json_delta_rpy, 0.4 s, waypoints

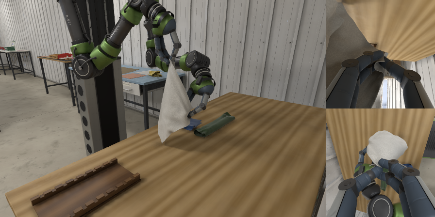R 490 -60 1199, 25 3 -97, -96 -11 -25, 0, tips 0 -5 144, 12 5 147, -12 -3 144. L 577 -57 1017, 3 -71 -71, 100 5 0, 0, tips 0 4 146, 12 -4 146, -12 -6 148. Base. Camera 974 -609 1279, -65 68 -34, 73 69 -1

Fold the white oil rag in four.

{"right": {"position": {"x": 0.0, "y": 0.1, "z": 0.2}, "thumb": {"thumb_x": 0.0, "thumb_y": 27.1, "thumb_z": -17.3}, "index": {"index_x": 0.0, "index_y": -25.7, "index_z": -14.7}, "middle": {"middle_x": 0.0, "middle_y": -18.4, "middle_z": -11.3}}, "left": {"position": {"x": 0.1, "y": 0.0, "z": -0.1}, "thumb": {"thumb_x": 0.0, "thumb_y": -31.8, "thumb_z": -21.9}, "index": {"index_x": 0.0, "index_y": 23.4, "index_z": -13.4}, "middle": {"middle_x": 0.0, "middle_y": 27.0, "middle_z": -16.5}}, "base": {"forward": 0.0, "left": 0.1, "turn_left": 0.0}}
